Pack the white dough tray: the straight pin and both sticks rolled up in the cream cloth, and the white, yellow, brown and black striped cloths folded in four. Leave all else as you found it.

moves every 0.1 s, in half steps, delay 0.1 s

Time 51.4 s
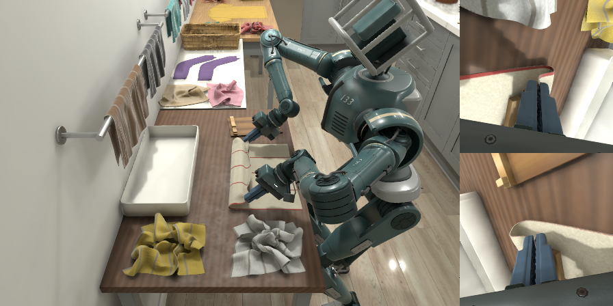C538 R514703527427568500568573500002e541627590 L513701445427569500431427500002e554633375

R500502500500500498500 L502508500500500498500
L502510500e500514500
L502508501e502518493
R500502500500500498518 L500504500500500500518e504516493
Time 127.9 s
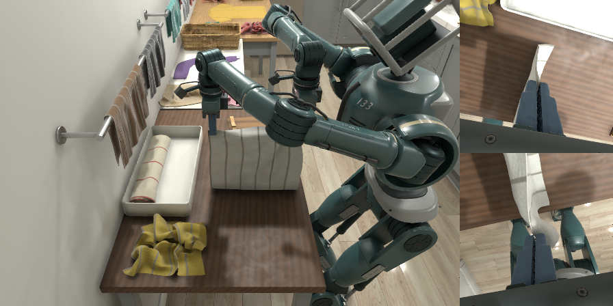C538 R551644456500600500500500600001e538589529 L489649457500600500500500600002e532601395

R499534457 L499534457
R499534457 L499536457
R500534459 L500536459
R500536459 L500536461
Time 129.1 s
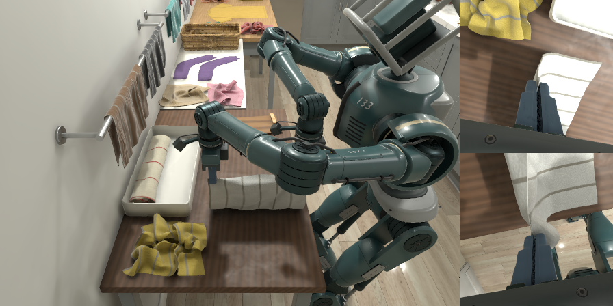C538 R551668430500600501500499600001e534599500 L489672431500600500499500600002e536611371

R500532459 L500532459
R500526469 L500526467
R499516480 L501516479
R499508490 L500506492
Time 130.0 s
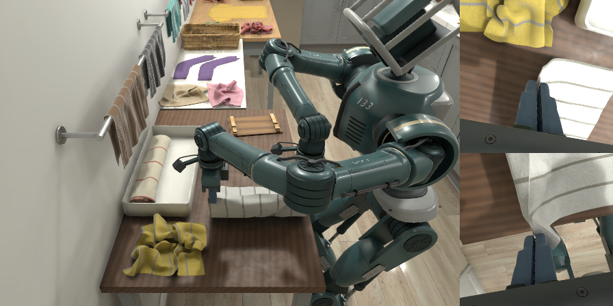C538 R551674421500600500500500600001e534602493 L489679422500600500499500600002e538614365

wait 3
R501500512 L499502513
R501502529 L499504527
R503504543 L498506542
R503506551 L498508550
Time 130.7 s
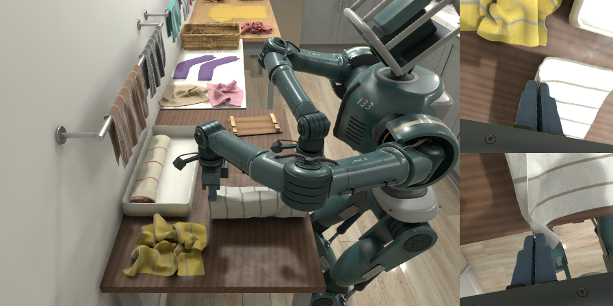C538 R552675426499600500500500600001e533602498 L488680427500600500499500600002e536614369

R504508555 L499512552e482498544
R504512555 L498514550
R504514555 L498512548
R503516553 L500514548
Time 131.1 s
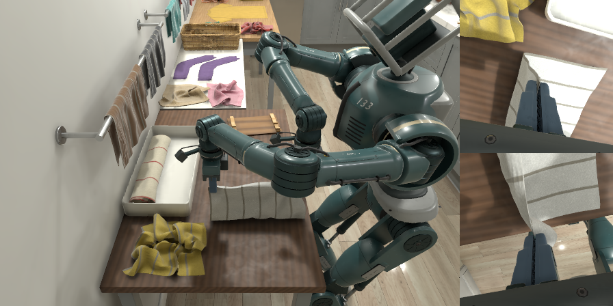C538 R552677438499600500500500600001e531602508 L488682438500600500499500600002e532615378

R501520551 L500516548
R503524551 L499520546
R502528549 L498522542
R502532547e499506535 L498524540
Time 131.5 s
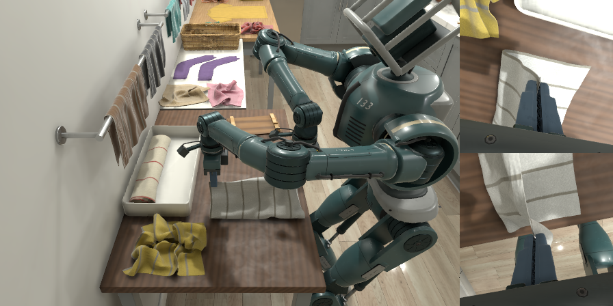C538 R553682449499600500500500600001e531603517 L488686448500600500499500600002e530618387

R503536543 L499528535
R502538539 L498532532
R503542536 L497536530
R503544536 L499536529
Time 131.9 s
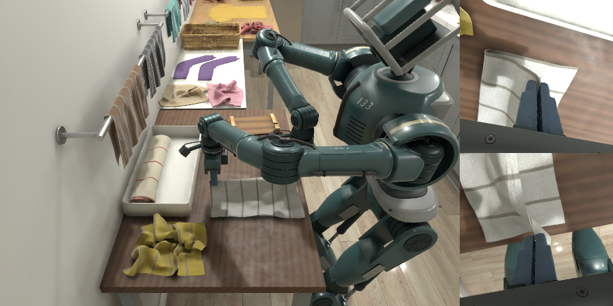C538 R553690458499600500500500600001e530606524 L488693455500600500499500600002e528622394

R502544534500500498500 L499536529
R502544531 L497536528
R502548526 L496538524
R503548522 L497540519
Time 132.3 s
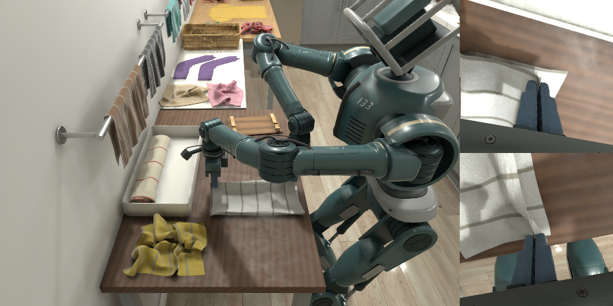C538 R553700464500600500500500600001e529612528 L488701461500600500499500600002e528627400

R503540514 L497534513
R503528505e497510495 L497524505
R502514501e499504494 L498512500
hold
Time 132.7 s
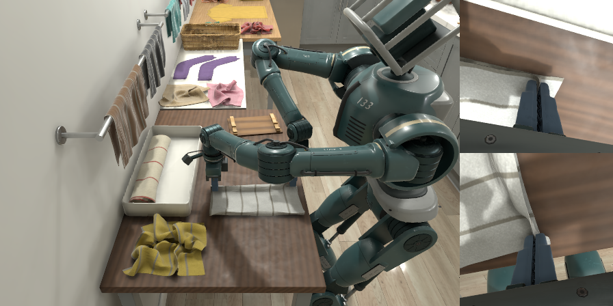C538 R553707466500600500500500600001e529615528 L488707463500600501499499600002e528630403

hold
hold
R503500495
R502500493
R502500491
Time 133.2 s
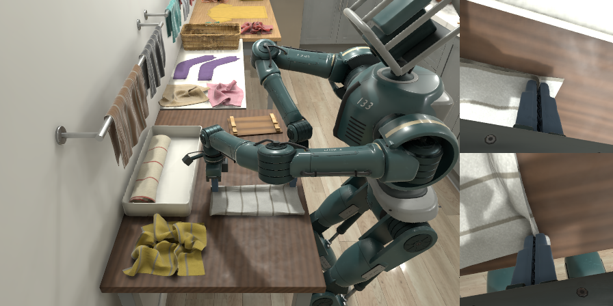C538 R553707466500600500500500600001e529615527 L488707463500600501499499600002e528631403

R502500491500500500510 L496498499498502500510
R501500496500500500507 L497496503498502500508
R500498500500500500503 L500498508500500500513
L501498510
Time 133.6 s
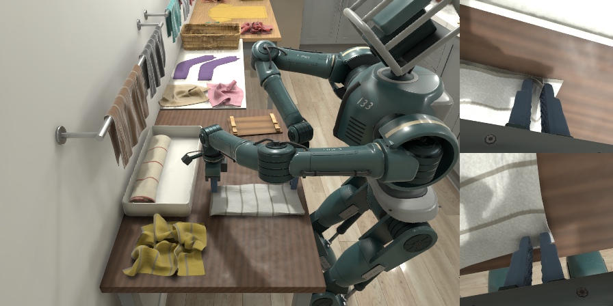C538 R553707465500600500500500600006e528616527 L487707464500600500500500600010e528631404

R499498502500500500506 L501498510500500500519
R499498502 L501498510
R499498502 L501498510
L502500508
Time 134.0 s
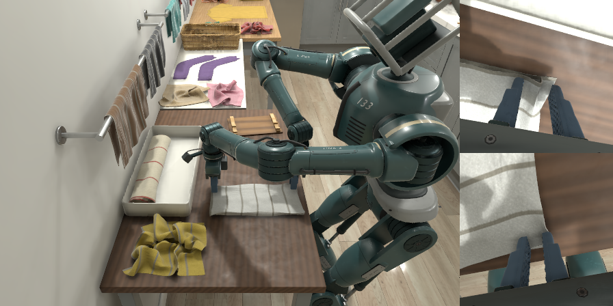C538 R553707466500600500500500600016e529615527 L487706466500600500500500600032e528631406

hold
hold
hold
R500480502500504500504 L499480502
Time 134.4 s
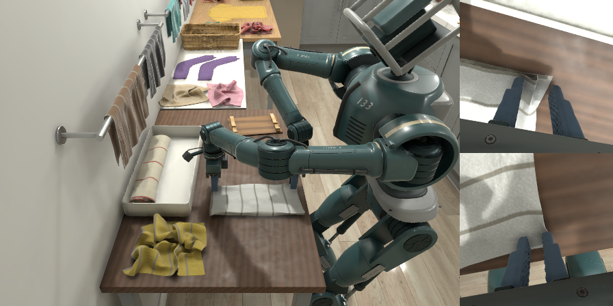C538 R553707466500600500500500600016e529615527 L487706467500600500500500600032e528631407

R499460502500510500512 L499460502
R495450503500520500500 L500444502
R490452501500528500505 L503438495500498500500
R487462497500534500500 L501440481500496500500
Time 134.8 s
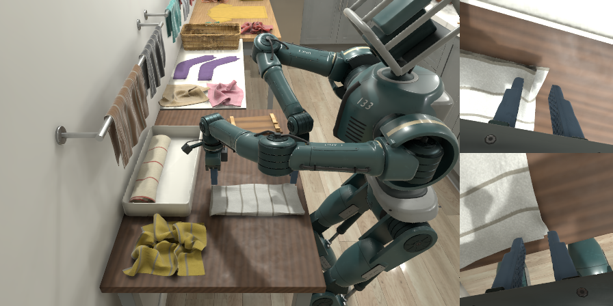C538 R552697466500600500513500599033e530610531 L487696467500600500499500600032e528625405

R483472496500536500505 L504444466500496500500
R476480494500536498500 L504452451500496500500
R471482493500536500506e504486501 L503456439500496500500
R471484491500536500500 L503460431500496500500
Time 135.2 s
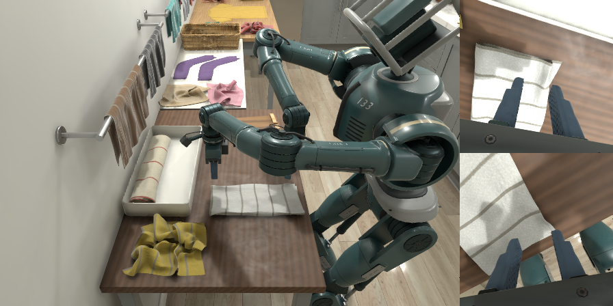C538 R547692465500600500539500592044e531607532 L488685457499600500496500600032e528618394

R468486489500536500505 L506462424500496498500
R467488490500536500500 L507470422500496498500e518474432
R466492488500536500505 L505476422500496500500
R468494487500536500500 L506482424500496500500
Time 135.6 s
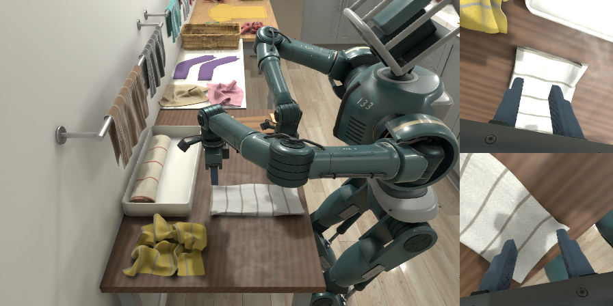C538 R540689462500600500562500578054e532606532 L489678440499600500493500600032e532613379

R470496487500536500503 L507488430500496498500
R470498487500536500500 L507492438500496498500
R472500486500536500500 L509498444500496500500
R474502486500536500500 L511500446
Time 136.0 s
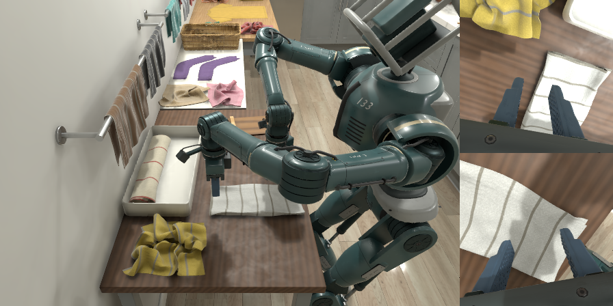C538 R534689460500600500581500558057e531606530 L491676427500600500490500600032e537612367

R473504484500534500506 L513500447500498498500
R473506482500534500500e497498480 L516500449500496498500
R473508482500536500500 L518502450
R472510480500536502500 L521500451500498500500
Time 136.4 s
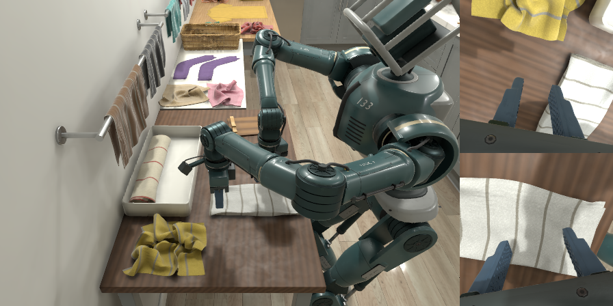C538 R528690456501600500594499535063e530607526 L494676415500600500488500599032e542612358

R474512480498536500506 L521500451500498500500
R474512478498536500500 L521500451500496500500e530494464
R474514480500536500500 L522500455
R479512483500528500500 L518500466
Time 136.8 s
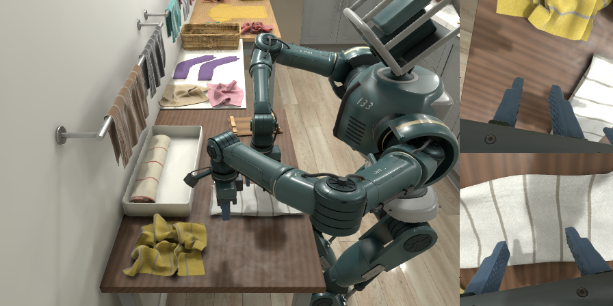C538 R523693451500600500600500509069e529609521 L499676405500600500486500599032e549612350

R487510489500518500500 L513500476
R493504496
L501500498
hold
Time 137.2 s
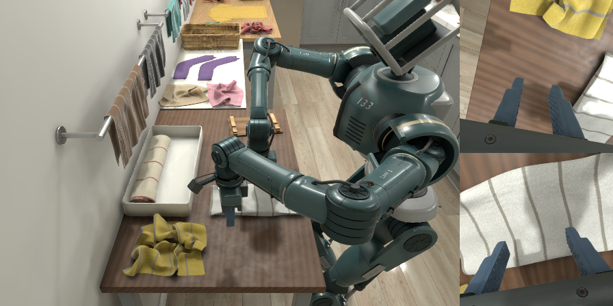C538 R521694450500600500600500501069e529610519 L500676402500600500486500599032e551612347

hold
R500510500 L500500500500498500500
R500524500
R500538502
R500544502
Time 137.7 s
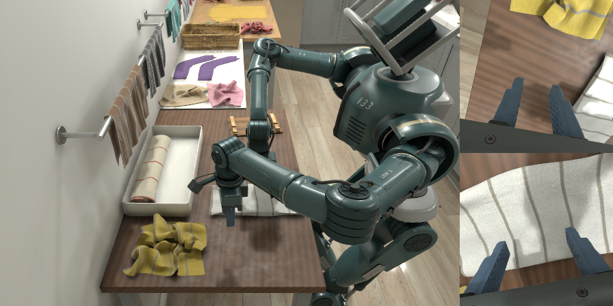C538 R521697450500600500600500501069e528613519 L500676402500600500486500599032e551612347

R500548502
R500546502
R500536500
R500524500
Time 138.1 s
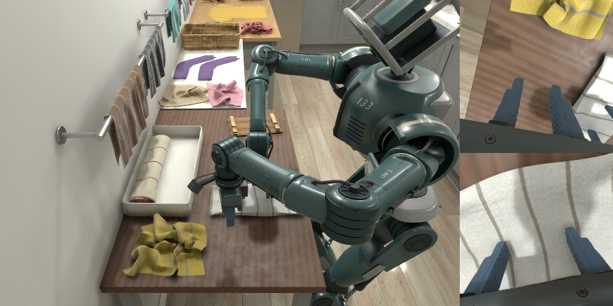C538 R521707450500600500600500501069e527618517 L500676402500600500486500599032e551612347

R500512500500502500500
hold
hold
R500504500500500500495
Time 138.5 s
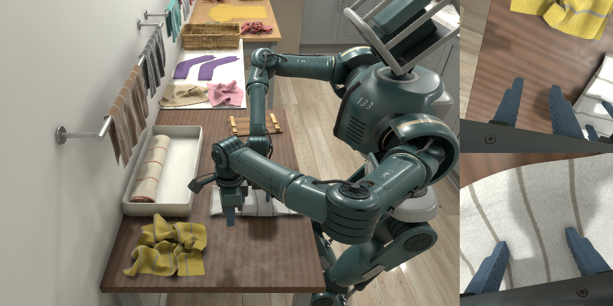C538 R521709450500600500600500500069e527619517 L500676402500600500486500599032e551612347

R500506500 L500500500
hold
hold
R500506502500500500495
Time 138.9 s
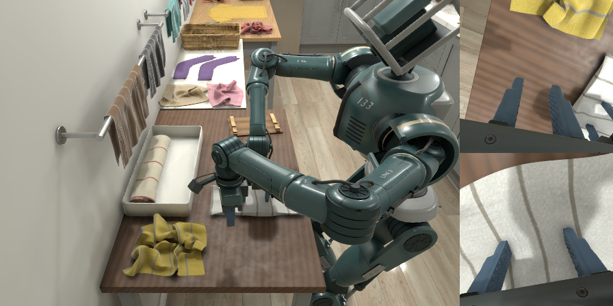C538 R521709450500600500600500501064e527619517 L500676402500600500486500599032e551612347

hold
hold
hold
R500506502500500500495
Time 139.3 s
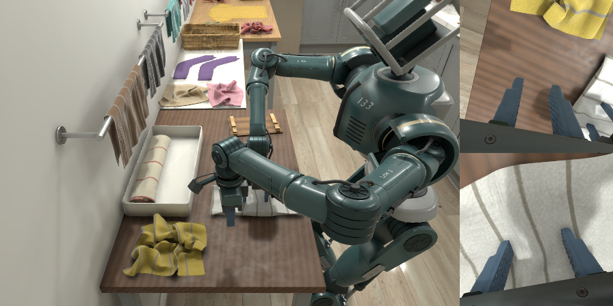C538 R521709450500600500600500501059e527619517 L500676402500600500486500599032e551612347

hold
hold
hold
R500506500500500500495
hold
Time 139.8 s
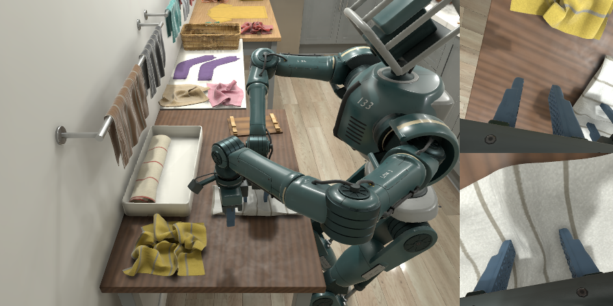C538 R521709450500600500600500501050e527619517 L500676402500600500485500599032e551612347

hold
hold
R500506502500500500495
hold
hold
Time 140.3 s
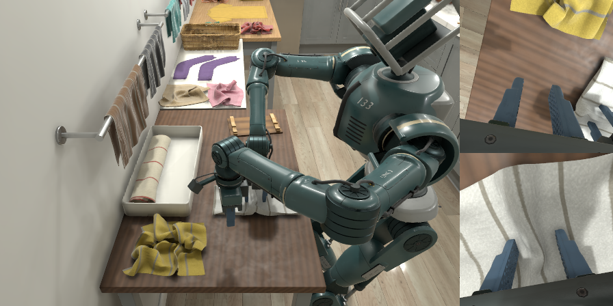C538 R521709450500600500600500501045e527619517 L500676402500600500485500599032e551612347

hold
R500506502500500500495
hold
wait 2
R500506500502500500496
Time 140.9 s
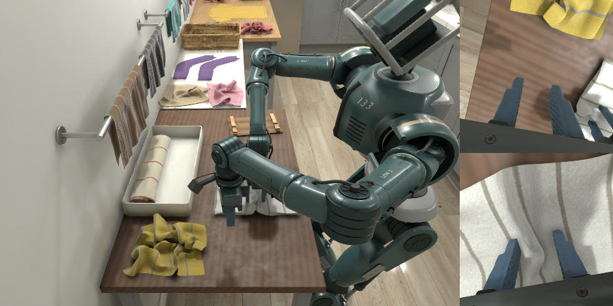C538 R521709450500600499600500501040e527619517 L500676402500600500486500599032e551612347

hold
hold
hold
R500504502500500500494
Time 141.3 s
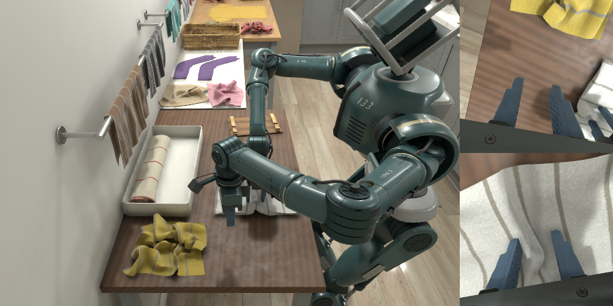C538 R521709450500600500600500501037e527619517 L500676402500600500486500599032e551612347

hold
hold
hold
R500504500500500500496
hold
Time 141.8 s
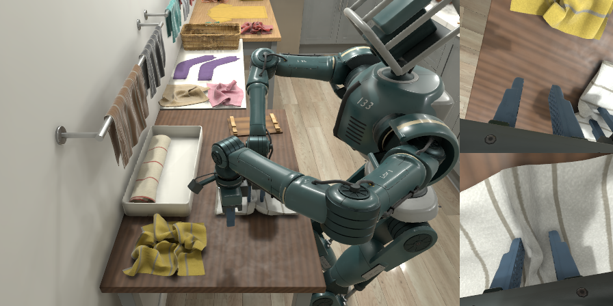C538 R521709450500600500600500501027e527619517 L500676402500600500486500599032e551612347

hold
hold
R500504502500500500494
hold
hold
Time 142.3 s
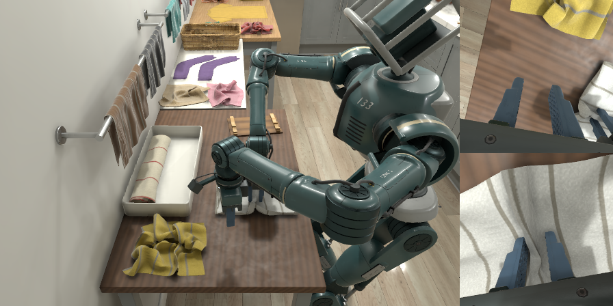C538 R521709450500600500600500501022e527619517 L500676402500600500486500599032e551612347

hold
R500504500500500500496
hold
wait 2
R500504502500500500494
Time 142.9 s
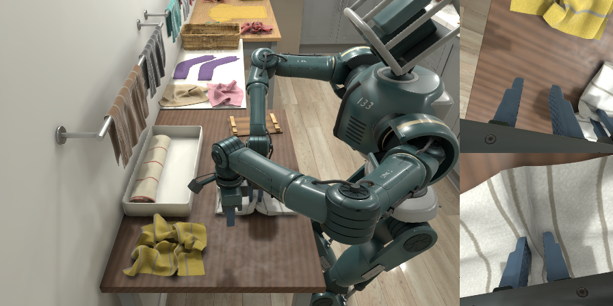C538 R521709450500600500600500501018e527619517 L500676402500600500486500599032e551612347

hold
hold
hold
R500504502500500500494
R500504502500500500494
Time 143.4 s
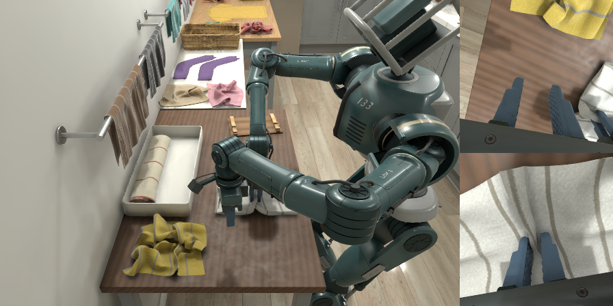C538 R521709450500600500600500501008e527619517 L500676402500600500486500599032e551612347

hold
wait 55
R502494500
R502484500
R500470500500500500495
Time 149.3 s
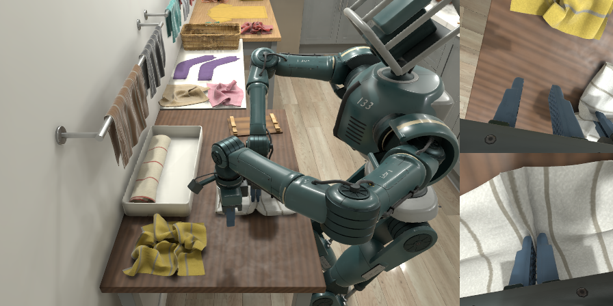C538 R521708450500600500600500501004e527618518 L500676402500600500486500599032e551612347

R500460500
R500458500
R500458500
R500458502e506470507
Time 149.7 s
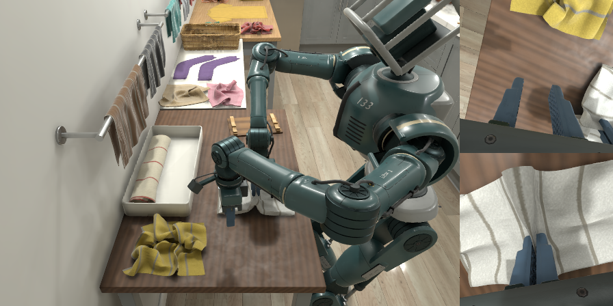C538 R521700450500600500600500501003e528613519 L500676402500600500486500599032e551612347

R500460500
R500470500
R500480500
R500490500
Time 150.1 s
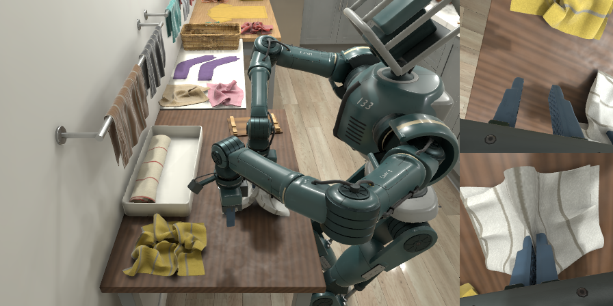C538 R521692450500600500600500501003e529609520 L500676402500600500486500599032e551612347

hold
hold
R496484501
R493464506500500502500
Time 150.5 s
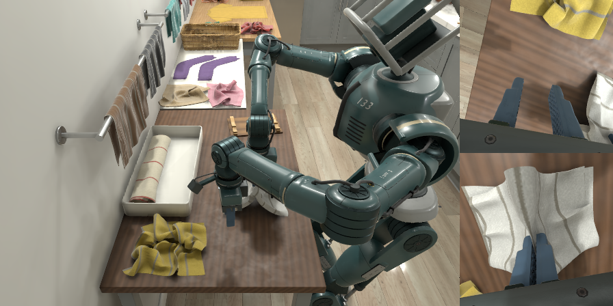C538 R521691450500600500600500501003e529608521 L500676402500600500486500599032e551612347

R486444512501500504500
R484434517500500506500
R477432524500500508500
R473436532500500508500
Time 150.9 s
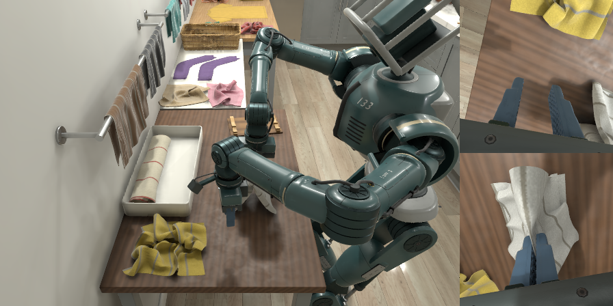C538 R518679453496600500600504501003e532601526 L500676402500600500486500599032e551612347

R469442539501500510500
R464448546501500512500
R462456553501500512500
R460460555501500512500e524478546
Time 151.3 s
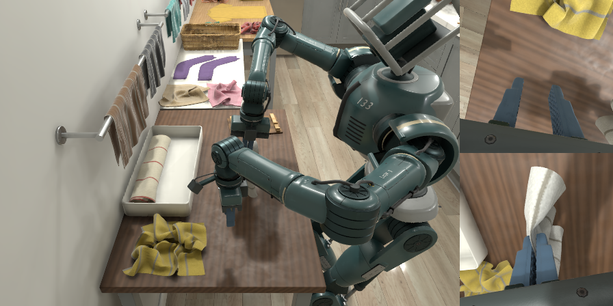C538 R511667462489599500599511501003e536596535 L500676402500600500486500599032e551612347

R461466557501500512500e524480546
R461470557501500512500
R457476560501500512500
R454482561499502513500
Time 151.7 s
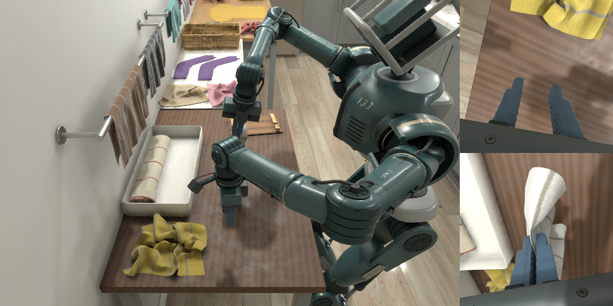C538 R502660474480598500598520501003e541593545 L500676402500600500485500599032e551612347

R452488562500502515500
R451492560500500516500
R449496560500500516500
R447496561500500516500
